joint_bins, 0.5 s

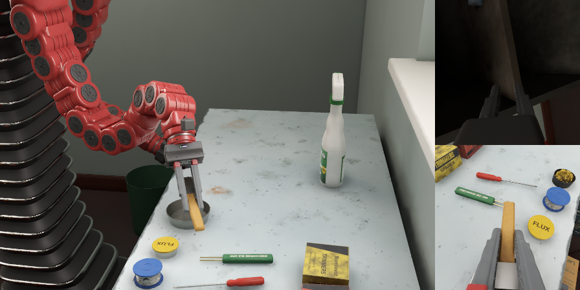R joints 20 10 1 29 -32 -36 -154, 574 -522 952, 29 -67 -68, -92 -39 0, 19. L joints 3 -13 12 26 -96 3 22, 410 172 676, 86 -18 -47, -46 10 -88, 20. Torso joints 675. Camera 801 -1465 1526, -16 90 -41, 99 17 -2

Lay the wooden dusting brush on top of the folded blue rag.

137 118 144 137 112 125 150 1 128 128 128 128 129 128 127 64 128
